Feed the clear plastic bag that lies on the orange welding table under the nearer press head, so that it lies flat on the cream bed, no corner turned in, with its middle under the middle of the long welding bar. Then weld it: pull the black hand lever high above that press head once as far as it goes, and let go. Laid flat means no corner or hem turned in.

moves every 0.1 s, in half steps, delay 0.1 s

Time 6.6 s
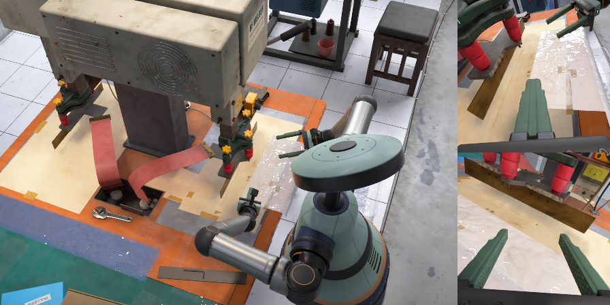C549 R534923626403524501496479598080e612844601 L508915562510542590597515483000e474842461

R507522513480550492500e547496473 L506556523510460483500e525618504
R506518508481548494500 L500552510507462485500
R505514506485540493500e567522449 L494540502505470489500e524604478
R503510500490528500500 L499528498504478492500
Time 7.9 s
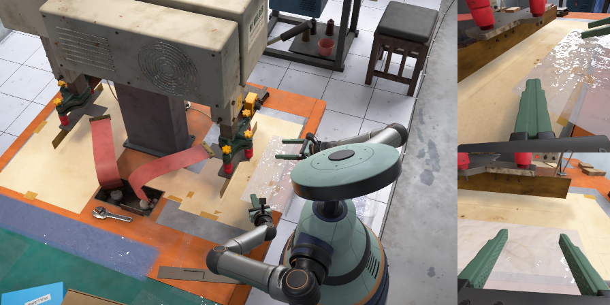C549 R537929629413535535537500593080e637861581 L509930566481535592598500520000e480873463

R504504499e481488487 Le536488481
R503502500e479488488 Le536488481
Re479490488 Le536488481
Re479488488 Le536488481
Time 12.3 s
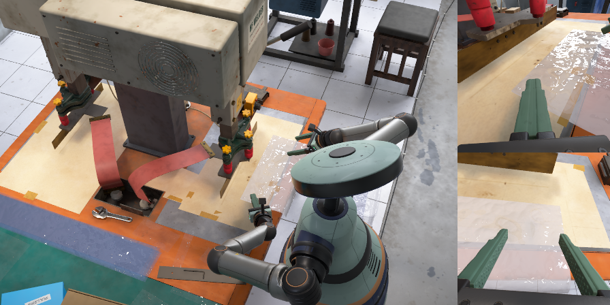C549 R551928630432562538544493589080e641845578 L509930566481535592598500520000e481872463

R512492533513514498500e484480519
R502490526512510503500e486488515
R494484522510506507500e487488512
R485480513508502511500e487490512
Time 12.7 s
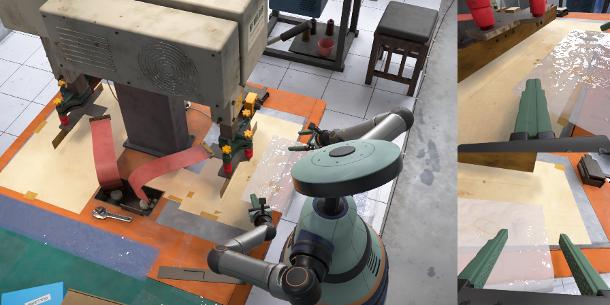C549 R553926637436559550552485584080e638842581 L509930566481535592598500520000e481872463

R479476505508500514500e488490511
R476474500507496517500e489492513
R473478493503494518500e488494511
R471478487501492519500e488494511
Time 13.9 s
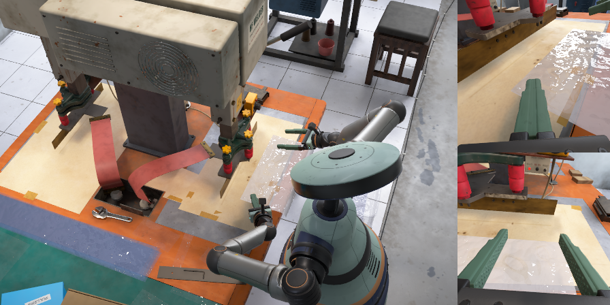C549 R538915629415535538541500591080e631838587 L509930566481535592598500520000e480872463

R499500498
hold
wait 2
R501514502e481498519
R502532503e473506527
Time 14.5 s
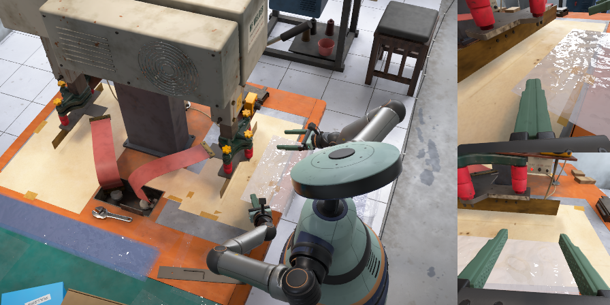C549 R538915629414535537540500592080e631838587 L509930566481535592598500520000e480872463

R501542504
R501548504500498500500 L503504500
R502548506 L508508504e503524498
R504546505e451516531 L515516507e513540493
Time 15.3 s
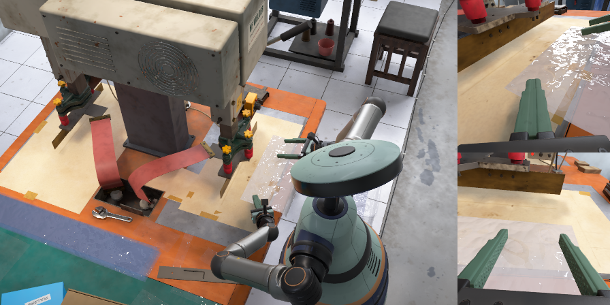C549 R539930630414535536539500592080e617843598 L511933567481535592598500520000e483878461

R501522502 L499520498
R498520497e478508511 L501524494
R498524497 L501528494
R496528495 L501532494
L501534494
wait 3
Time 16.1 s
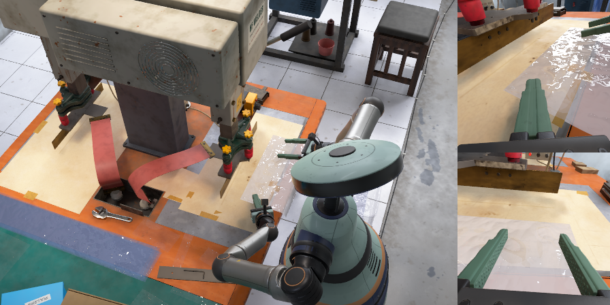C549 R539931631414534538540500592080e616844599 L511933568482534592598501519000e484880460

hold
L501534492496496498500
hold
L506504501
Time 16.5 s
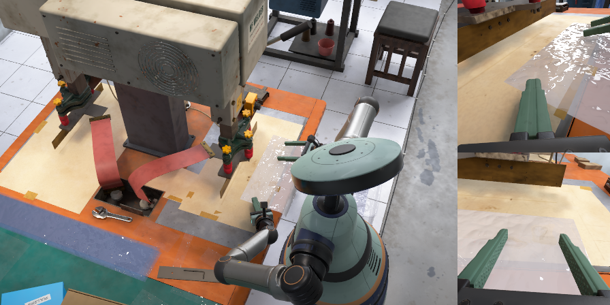C549 R539935630414535537539500592080e612845601 L510936567480535592598500521000e486882459

hold
hold
hold
hold
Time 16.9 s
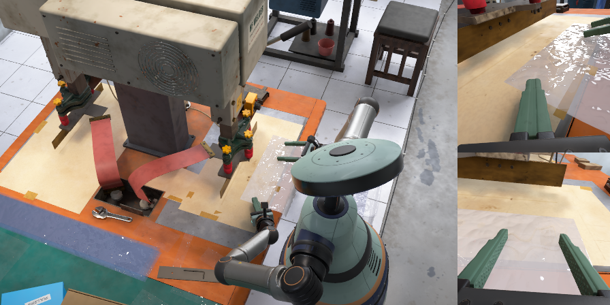C549 R539935630414535537539500592080e612846601 L510936567480534592598500521000e486883459

R498504501
R498508501
hold
hold
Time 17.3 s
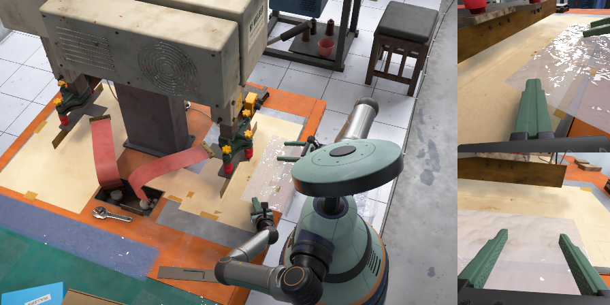C549 R538935630413534537539499592080e611846601 L510936567480534592598500521000e486883459

hold
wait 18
R496508501 L500506500
R490506500 L496506501
R486506501 L488506501
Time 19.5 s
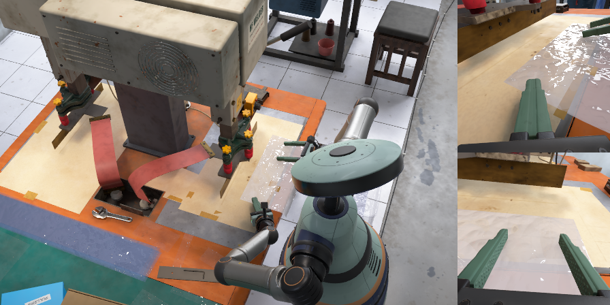C549 R538935630414534537539499592080e611846601 L510936567481534592598500521000e486883459

R483506500 L484506502
R488506501 L488506501
hold
hold
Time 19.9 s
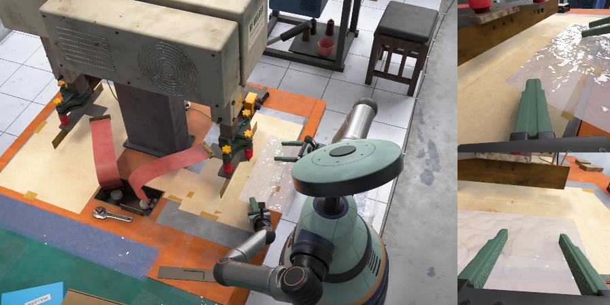C549 R536935630414534537539499592080e611847601 L508936567481534592598500521000e485882458

hold
hold
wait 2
R493506500 L496506501
R486506501 L488506501
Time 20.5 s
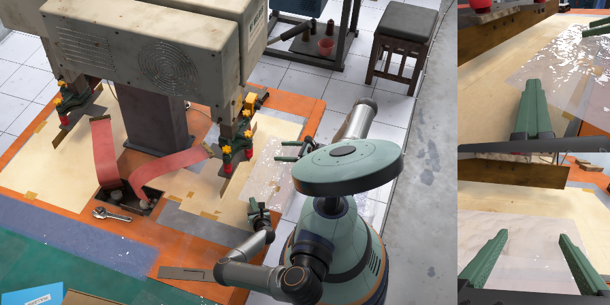C549 R535935630414534537539499592080e611847601 L508936567481534592598500521000e485882458

R478506501 L478506501
R472506503 L471506501497498500500
R470506502499498498500 L468506501e490492500
R470506502 L470506502e488490501
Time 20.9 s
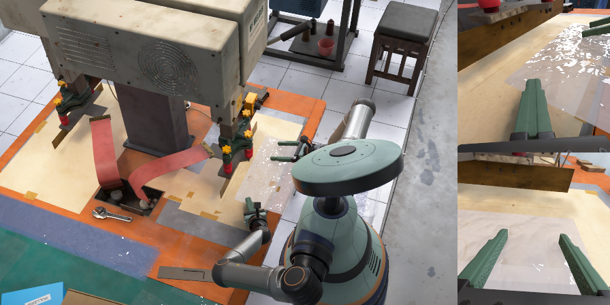C549 R531935631414534537539499592080e609848602 L503936567480534592598499521000e484882457

R470506502 L471506501e490490500
R470506502 L471506501
R470506502499498498500 L471506501497498500500
R470508502 L470506502
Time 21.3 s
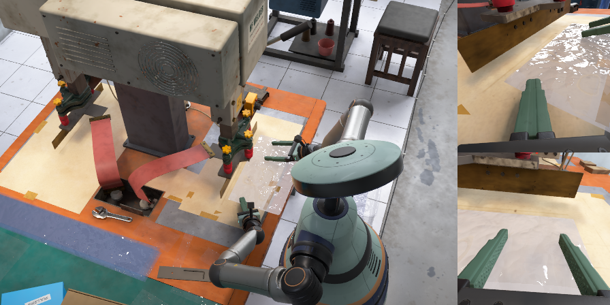C549 R524935631413534536538499592080e607849602 L497936567480534592598499521000e482881456

R470508502 L471506501
R470508502 L471504501497498502500
R470508502 L471504501
R470508502 L471504501
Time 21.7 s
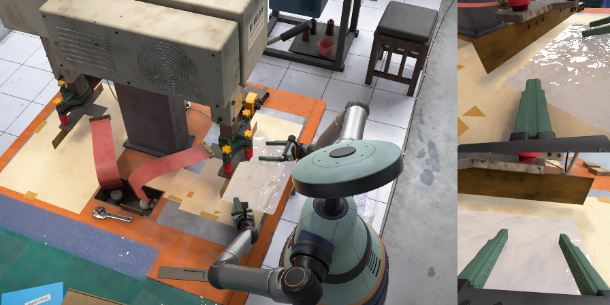C549 R518935631413534536538499593080e604851603 L491937567479534592597500522000e481880454

R470508502499498498500 L471504501e494490502
R471508501 L472504503e495490504
R471508501 L472504503497498500500e496492501
R470508502 L472504503e497494500
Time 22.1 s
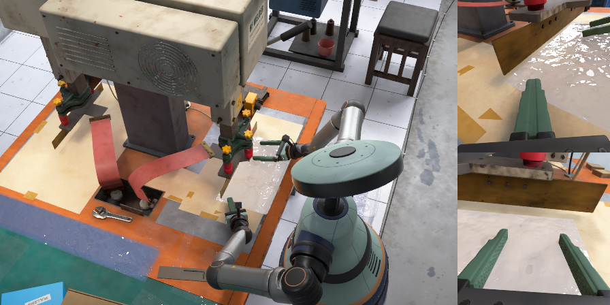C549 R512935632412534535537499593080e601853604 L485937567479534592597500523000e479879454

R472508506 L473504507e500496503
R473508510 L474504509e502496506
R474508512e488510501 L475504510e501496509
R474508512 L477504512
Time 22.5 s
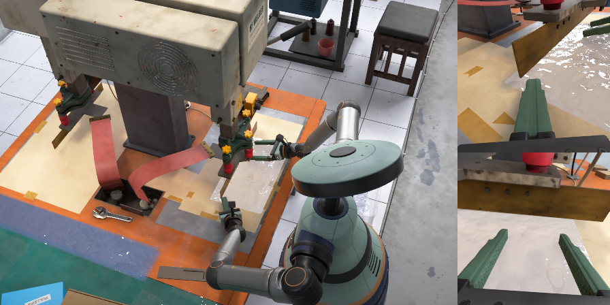C549 R506935633412534535537500593080e597854605 L479937568478534591597500523000e479879453

R475508510 L477504512
R474508512 L475504513
R475508513 L476504515
R475508513 L478504514
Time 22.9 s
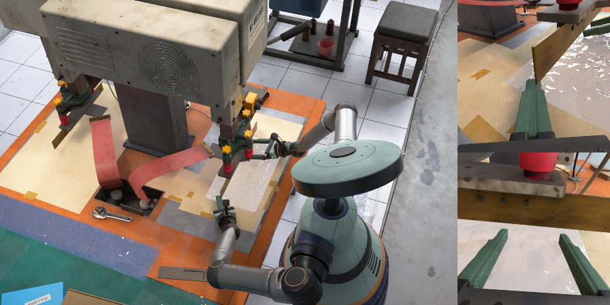C549 R500935635412534535537500593080e594856605 L474937570478534591597500523000e480879454

R477508512 L481504511
R480508510 L481504511
R484508509 L484504509
R487508507 L490504507
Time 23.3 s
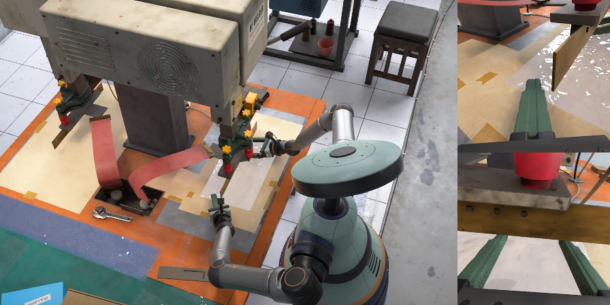C549 R496935637412534535537500593080e591858605 L469937572478535591597500523000e481880455

L495504506
L498504504
hold
hold
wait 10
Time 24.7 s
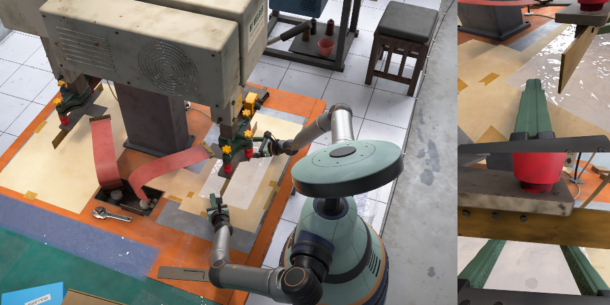C549 R494935637412534535537500593080e590858605 L468937572478534591597500523000e481881455

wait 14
R501504502 L501500502
R503498500 L500494500
R510492497 L502486499
R520486493 L504478495
R529482489 L508468487
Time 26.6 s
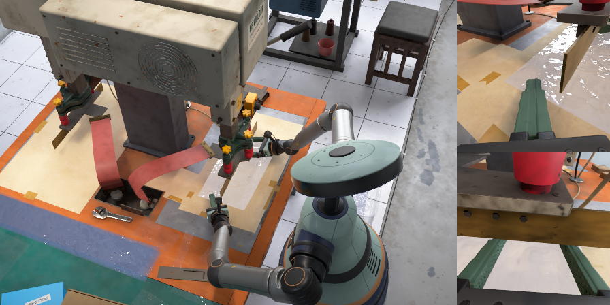C549 R495934637413535535537500593080e592857605 L468936572478535591597500524000e480879455

R541478485 L511466475e470460480
R561470475 L514456455e463450465
R584462469 L518444443e460442452
R604466474506504508500 L517436438e464440447
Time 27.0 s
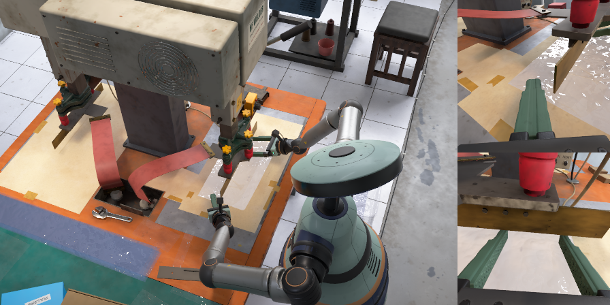C549 R505929633413535535537500593080e601852604 L470929565478535591597500524000e474871450

R613472485512508516497 L516436444e472442451
R599458490515510531500 L515438452e477442458
R575434490519510546500 L514440458e483446463
R540420493517508554500 L511450467e488456469
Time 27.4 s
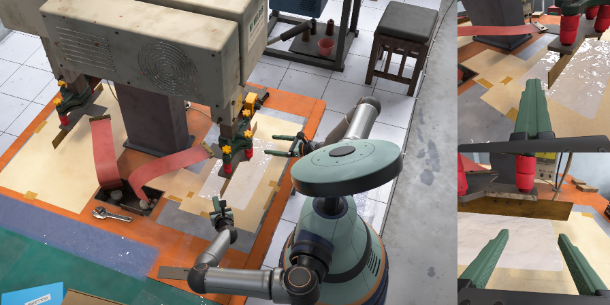C549 R527921629412522542542498591077e614845600 L472915553478535591597500524000e467858439

R512410496515506558497e472520513 L507460475e494466477
R494406495515506558500 L505482486e498484487
R486400495516506560500 L500492497e499494496
R480392497516506560500 Le500502500
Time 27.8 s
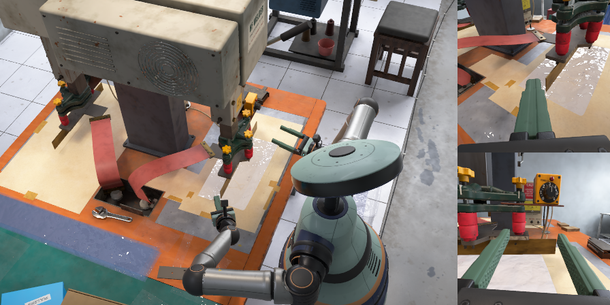C549 R532902628414480546546505589074e611847601 L474907547478535591597500524000e465850434

R478382496515506558497
R482374496512508553500
R488370497510510547500
R495368496508510539500
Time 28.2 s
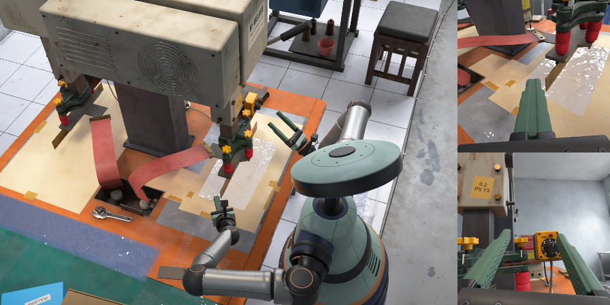C549 R529877627433442546546516587071e606850603 L474907547478535591597500524000e465850434

R501372494507508530500
R506372495506506523500
R511372495506504515497
R517376490506502508500
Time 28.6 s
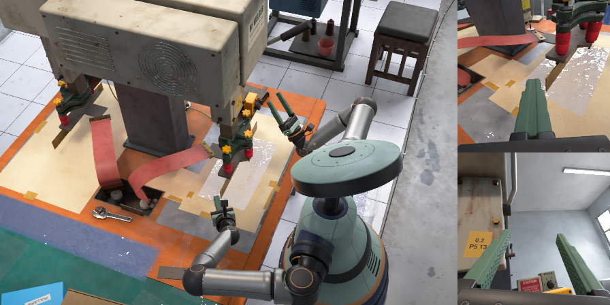C549 R529848626452426547547523585071e612846601 L474907547478535591597500524000e465851434

R522376486506500505500e565476460
R527378486506498505500
R533378484506498505500
R536384481508496501500
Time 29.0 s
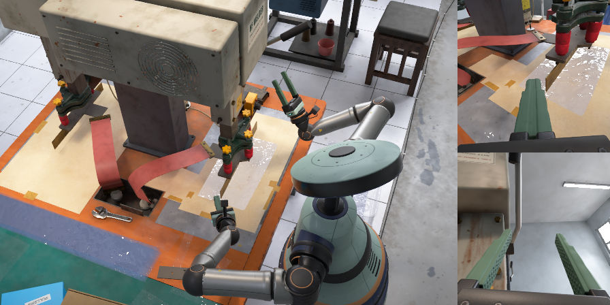C549 R533821623457421544546522586068e625840593 L474907547478535591597500524000e465850434

R541384478507496500500
R544386473506496498500e561490434
R546390469506494498500
R545396470501492494500
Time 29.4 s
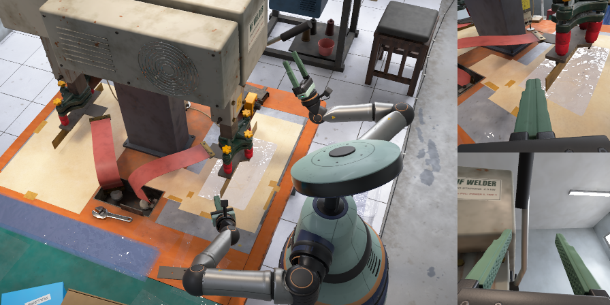C549 R542795619456419539544518588068e639836580 L474907547478535591597500524000e465850434

R533404474495490489500
R504422492493492490500
R477442512493496493500
R463452527
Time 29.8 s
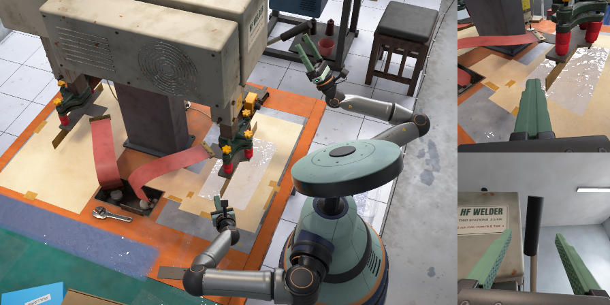C549 R549774614449423537539518590068e646833568 L474907547478535591597500524000e465851434

R466454525
R472460523
R477470516500500500460
R489484508500500500460
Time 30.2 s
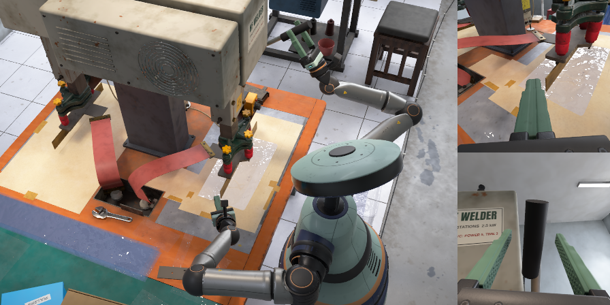C549 R542764619448424539539519590068e640828576 L474907547478535591597500524000e465850434

R497494502500500500460
R500500500500502500460
R500500500500502500460
R500500500500500500460
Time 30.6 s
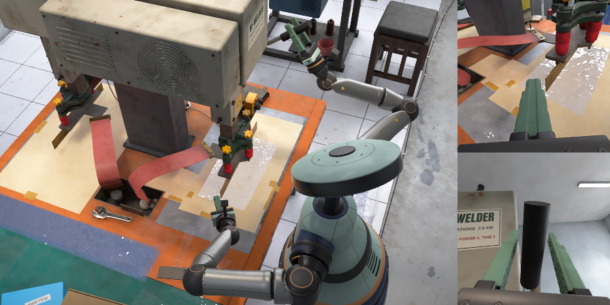C549 R540762620448424539539519590040e638827578 L474907547478535591597500524000e465850434

hold
hold
hold
hold
R510510497502500506500e506502501
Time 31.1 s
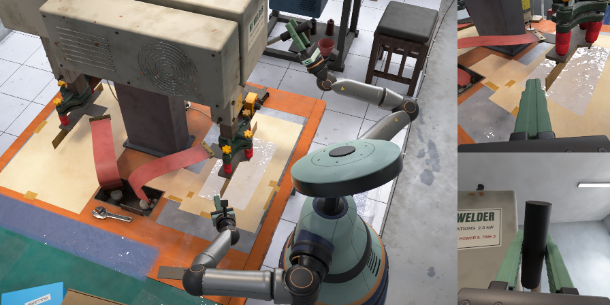C549 R540762620448424539540519590028e638827578 L474907547478535591597500524000e465850434

R523522494505500514500e507514500
R536540489508500521500e509528499
R547554486510500527500e508536501
R548564485511500532500e502528506
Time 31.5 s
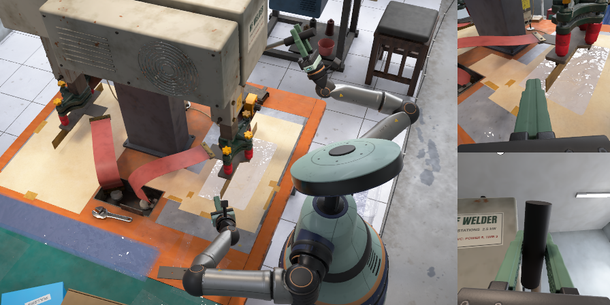C549 R545768618457417535537519591028e639830578 L474907547478535591597500524000e466851434

R551574485513498535500
R547580486511498536500
R543580488510498535500
R539578492510498535500
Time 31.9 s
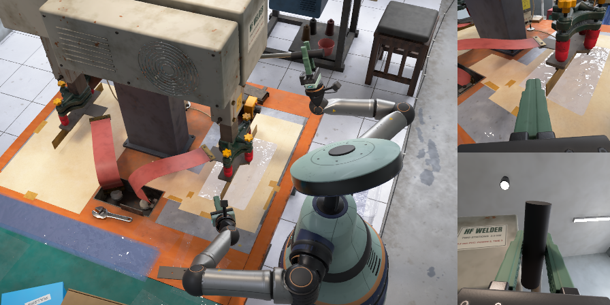C549 R554784614479406526533518593028e637835581 L474907547478535591597500524000e466850434

R532576494511498532500
R526570496508498529500
R522562499508498524500
R517554500507498520500
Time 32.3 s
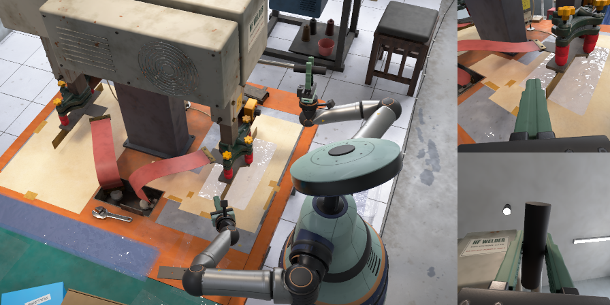C549 R558798612500402518529517594028e629839590 L474907547478535591597500524000e466850434

R514548502505498516500
R512538503502498513500
R511528505501498509500
R508522504501498504500
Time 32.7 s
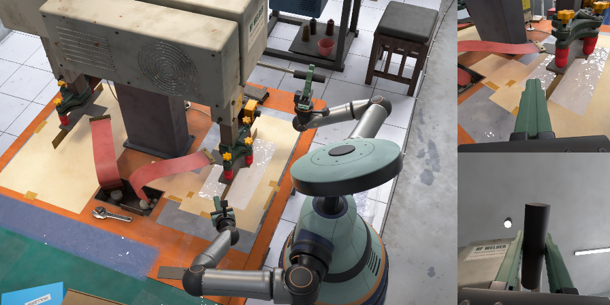C549 R560805611510402514527516595028e621841595 L474907547478535591597500524000e466850434

hold
R505516506
hold
hold
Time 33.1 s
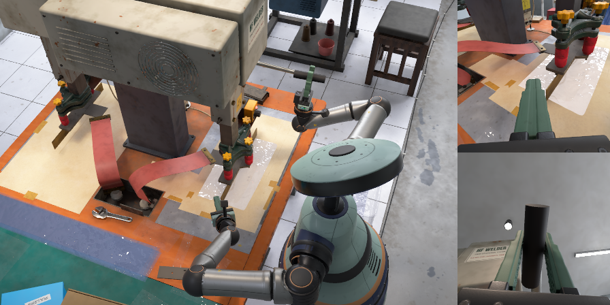C549 R560806611512402513527516595028e621842596 L474907547478535591597500524000e466850434

hold
hold
hold
hold
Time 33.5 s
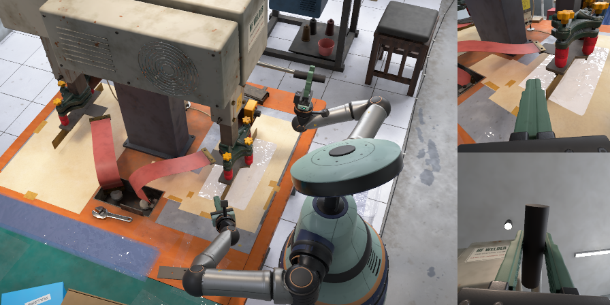C549 R560806611512402513527516595028e621842596 L474907547478535591597500524000e466850434

hold
hold
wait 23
R503504508498498497540
R503498508495498494540
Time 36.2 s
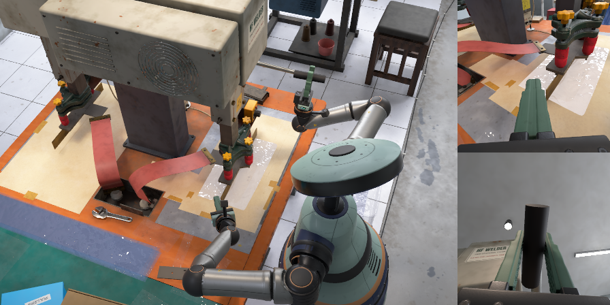C549 R560806611511402513527516595028e621842596 L474907547478535591597500524000e466850434

R502500506496498495540
R498510504498498497537
R496526498496498491500e509510496
R495540494493500483500
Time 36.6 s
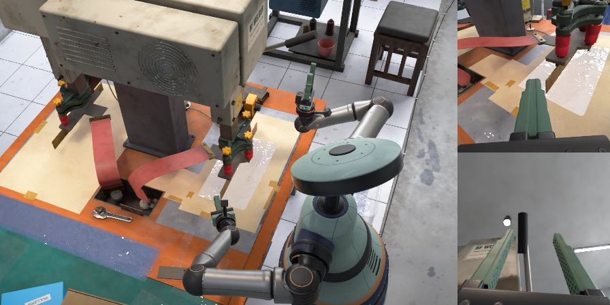C549 R560807612507402516527517595066e623841595 L474907547478535591597500524000e465850434

R497554490490500475500
R497564490488500469500
R499560488488500469500
R501548492490500473500e528498474
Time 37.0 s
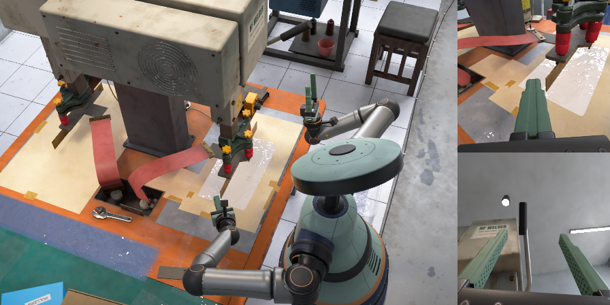C549 R560820610488404524530519593080e627840591 L474907547478535591597500524000e466850434

R501526494494500485500
hold
hold
hold
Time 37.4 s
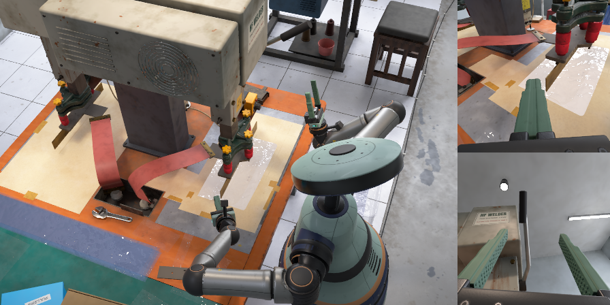C549 R560824609478406528532520593080e631839588 L474907547478535591597500524000e466850434

L500500500500500500540
L500500500500500500540
L500500500500500500540
L500500500500500500540
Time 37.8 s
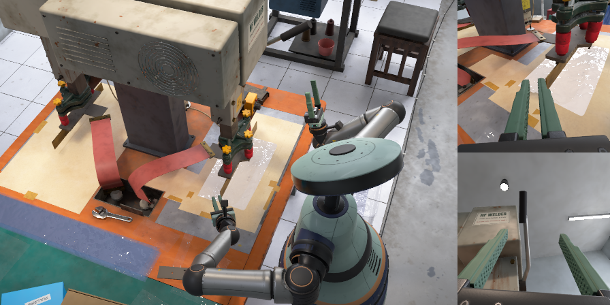C549 R560824609479406528532520593080e631839588 L474907547478535591597500524016e466850434

L500500500500500500540
L500500500500500500540
L500500500500500500540
L500500500500500500532
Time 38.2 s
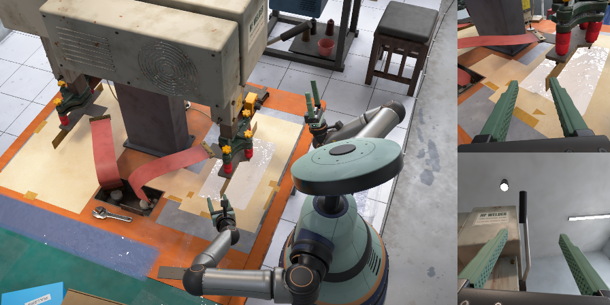C549 R560824609479406528532520593080e631839588 L474907547478535591597500524052e466850434

hold
hold
hold
hold
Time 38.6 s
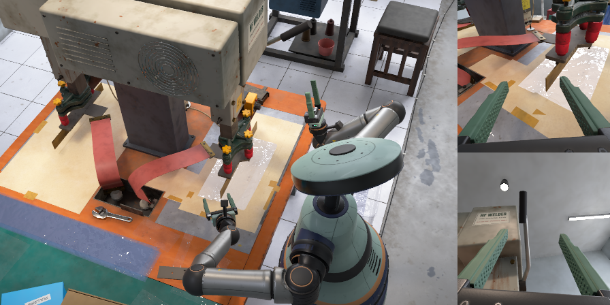C549 R560824609479406528532520593080e631839588 L474907547478535591597500524080e466850434

hold
hold
hold
hold
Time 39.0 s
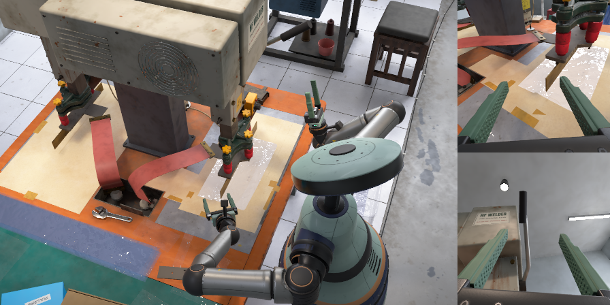C549 R560824609479406528532520593080e631839588 L474907547478535591597500524080e466850434

hold
hold
hold
hold
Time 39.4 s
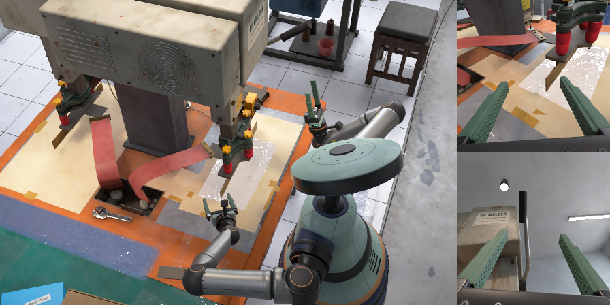C549 R560824609479406528532520593080e631839588 L474907547478535591597500524080e466850434

done
